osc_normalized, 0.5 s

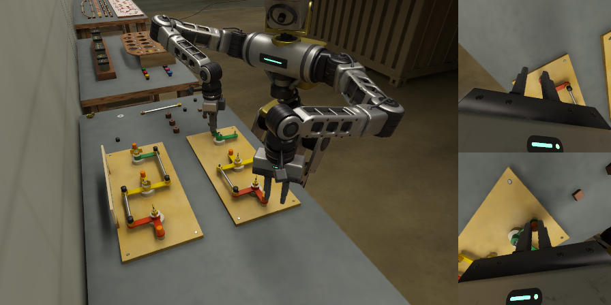R 317 -102 909, 0 0 -100, -81 -58 0, 13. L 521 319 966, 1 0 -100, 38 -92 0, 28. Base. Camera 1008 621 1496, -60 -56 -58, -68 74 -1

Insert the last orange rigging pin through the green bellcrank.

[-0.001, 0.001, -0.002, 0.000, 0.000, 0.000, 0.49, 0.000, 0.000, 0.000, 0.000, 0.000, 0.000, 0.49, 0.000, 0.000, 0.000]
